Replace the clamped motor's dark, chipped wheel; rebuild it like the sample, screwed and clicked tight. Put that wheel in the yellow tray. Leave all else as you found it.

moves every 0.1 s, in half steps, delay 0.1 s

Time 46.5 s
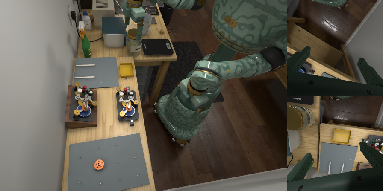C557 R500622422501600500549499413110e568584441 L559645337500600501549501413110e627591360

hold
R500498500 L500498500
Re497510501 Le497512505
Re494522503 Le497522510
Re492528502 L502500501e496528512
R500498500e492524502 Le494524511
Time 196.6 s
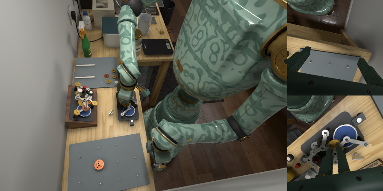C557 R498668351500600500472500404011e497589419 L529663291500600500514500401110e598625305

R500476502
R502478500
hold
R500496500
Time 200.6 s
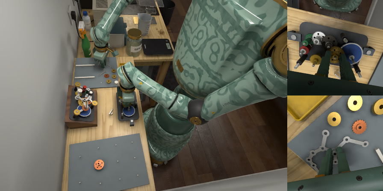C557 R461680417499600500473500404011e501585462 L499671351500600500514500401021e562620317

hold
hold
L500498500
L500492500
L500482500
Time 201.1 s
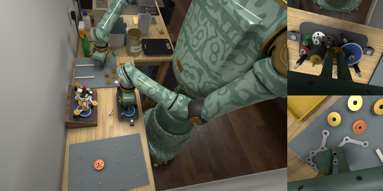C557 R461680417499600500473500404011e501585462 L499671351500600500514500401011e562620317

L500470500
L500458500
L500446500
L500444500e495498513
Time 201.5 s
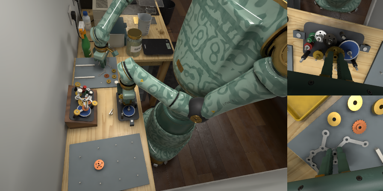C557 R461680417499600500473500404011e501585462 L499664351500600500514500401011e563620319

L500464500e493496503
L498486500
hold
hold
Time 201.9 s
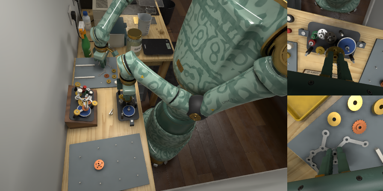C557 R461680417499600500473500404011e501585462 L499658351500600500514500401011e562620321

R502502498 L496488479
R502500498498500498511 L494478454
L490482424
R502496498 L487494407
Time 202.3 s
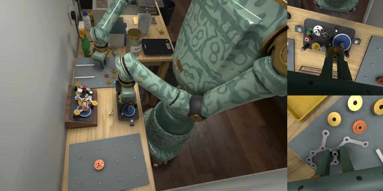C557 R461680417500600500473500404022e501585462 L498655345500600500514500401011e562620320

R502478500 L485504399
R503458497500498502500 L483510398e497496426
R520450472500478502500 L484516401500500502500
R540452445502458500500 L484522401
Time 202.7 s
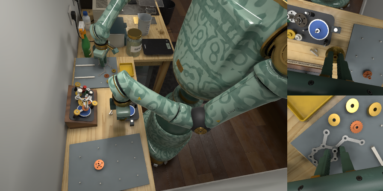C557 R462675416499600499474499403022e500583464 L494656324500600500514500401011e562620309

R555462424502446500500 L486532403
R560470413500446500500 L486540411
R562478409500446500500 L490544434
R564480409500446500500 L494544462
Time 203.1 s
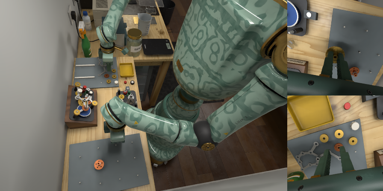C557 R473668400500600500512500401022e498581461 L491664305500600500514500401011e562618295

R564484409500444500500e480504440 L499528484
R564486409500444498500
R564488409500446498500
R567488408500446500500
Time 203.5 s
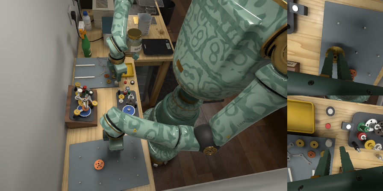C557 R485665383500600500546500411022e494582449 L491669302500600500514500401011e562617292

R567490408500446500500
R564494413500446500500
R552500427500446500500
R538506447500450500500
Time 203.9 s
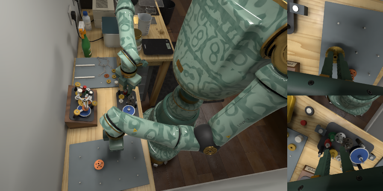C557 R498663364500600500577500436022e493584432 L491669302500600500514500401011e562617292

R523504470500468500500
hold
hold
hold
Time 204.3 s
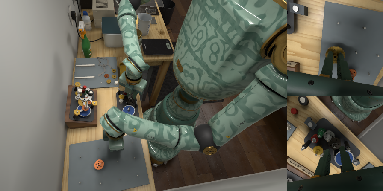C557 R503664357500600500590500456022e494586424 L491669302500600500514500401011e562617292

hold
R500508500 L496502501
R498518502 L493506503
R498528502 L495512505
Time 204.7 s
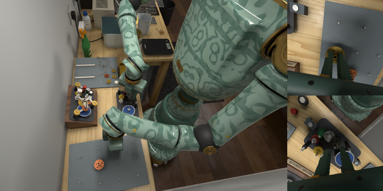C557 R503665357500600500590500456022e495586425 L490669302500600500514500401011e562617292

R500532500 L498518502
R502534500 L500520500
R502530500 L500520500
R502522500 L502514500
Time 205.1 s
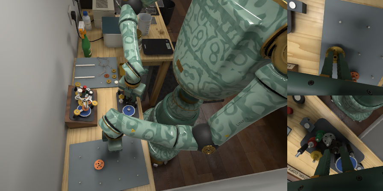C557 R503672357500600500590500456022e497589424 L490673302500600500514500401011e561617292

R500510498 L502508500
R500504500 L502506500
hold
hold
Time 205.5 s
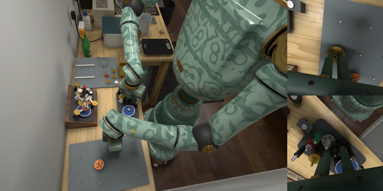C557 R503674357500600500590500456022e498591423 L490674302499600500514500401011e561617292

R500500500498500500478
hold
hold
hold
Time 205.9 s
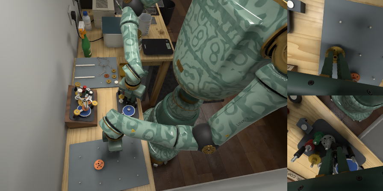C557 R503674357500600499590499456011e498591424 L490674302499600500514500401011e561617292

R498498500
R498492500
R500482500
R500468500
R500456500
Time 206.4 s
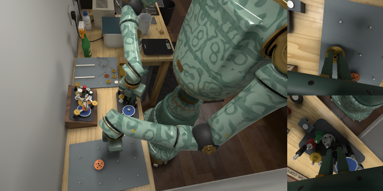C557 R503672357500600499590499456011e497590424 L490674302499600500514500401011e561617292

R498446500
R500446500
R500464500
hold
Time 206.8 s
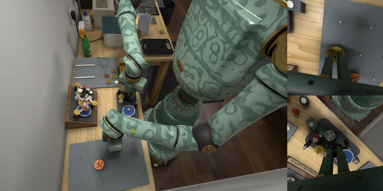C557 R503661357500600499590499456010e494585426 L490674302499600500514500401011e561617292

R500498500
hold
R499498504
R495492525 L502504500
R491486551502500502500 L502500500500500498510
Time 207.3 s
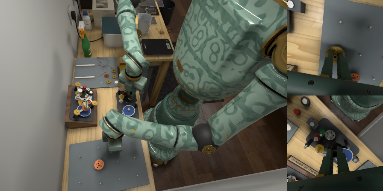C557 R503660357501600499590499456010e493584426 L490674302499600500514500401011e561617292

R487494581
R487506599 L500496502
R487516610 L500488502
R487520610 L497478495
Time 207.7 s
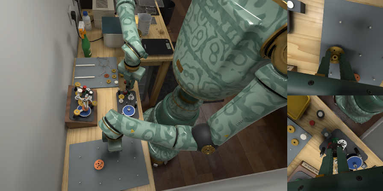C557 R501659370500600500590500456010e493582441 L490674302500600500514500401021e561617292

R485524607 L480478471
R485526607 L461484445500500500503
R483530607 L448488426
R486532601 L445488423
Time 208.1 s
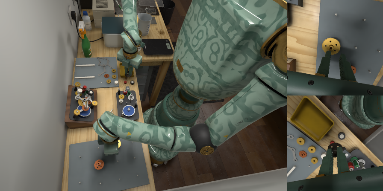C557 R498664395500600500590500456010e498580462 L486670297500600500514500401024e557614290

R488532583 L453488435
R493528560 L465490452
R497516532 L481494473
hold
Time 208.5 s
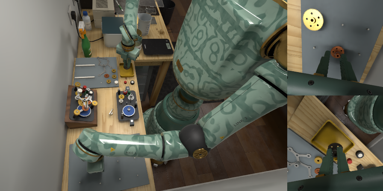C557 R496671413500600499590500456010e505579474 L476668283501600500514500401024e547606286

R500500500
hold
L502502500
R500510500 L500508500
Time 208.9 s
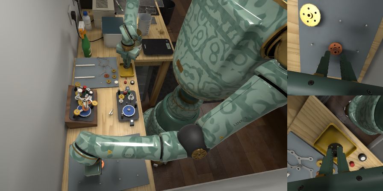C557 R495672414500600500590500456010e505579475 L475668282500600500514500401024e546606286

R502522500 L500516498
R502526498 L500522500
R500522500 L502526500
R500516500 L500526500
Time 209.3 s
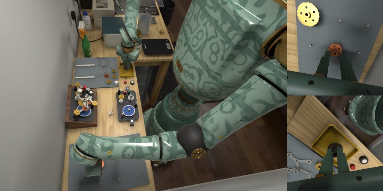C557 R495675414500600500590500456010e506581474 L475671282500600500514500401024e546606286

R500510500 L500524500
R500504498 L500516500
L502508500
L500504500
